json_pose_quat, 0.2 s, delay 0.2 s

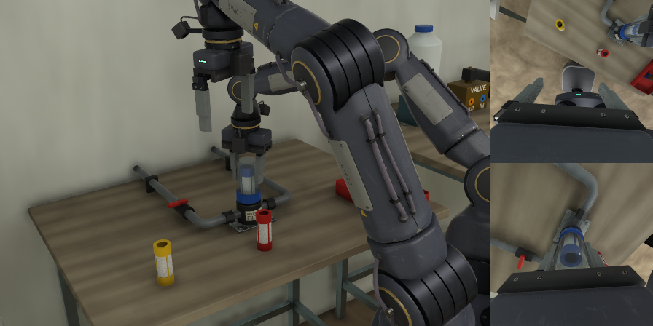R 591 -104 122, 0 0 -100, -98 -18 0, 51. L 451 138 368, 0 0 -100, 0 -100 0, 110. Base. Camera -128 861 663, 55 -74 -39, -81 -59 -4
{"right": {"position": [0.591, -0.104, 0.122], "rotation": [0.000, -0.768, 0.640, 0.001], "gripper": 0.051}, "left": {"position": [0.451, 0.138, 0.368], "rotation": [0.000, -1.000, 0.000, 0.001], "gripper": 0.110}, "base": [0.000, 0.000, 0.000]}

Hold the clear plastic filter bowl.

{"right": {"position": [0.592, -0.104, 0.122], "rotation": [0.001, -0.402, 0.916, 0.001], "gripper": 0.042}, "left": {"position": [0.451, 0.138, 0.367]}}
